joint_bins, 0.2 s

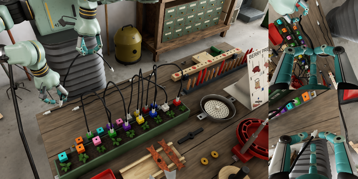R joints 91 45 -90 113 -116 100 -2, 456 -174 203, -1 14 -99, -77 -63 -8, 37, tips 0 -27 146, 23 13 147, -23 13 147. L joints 105 19 -80 103 -107 107 -122, 432 -13 354, 1 -21 -98, -100 -9 1, 3, tips 0 11 133, 6 -5 132, -9 -5 133. Torso joints 370. Base. Camera 1106 -185 802, -62 36 -70, 51 86 0

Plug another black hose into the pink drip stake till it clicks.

124 127 127 128 125 125 130 67 128 128 128 128 128 128 128 128 128 128 128 128 128 128 128 128 0 128 128 128 128 128 128 128 128 128 128 128 128 128
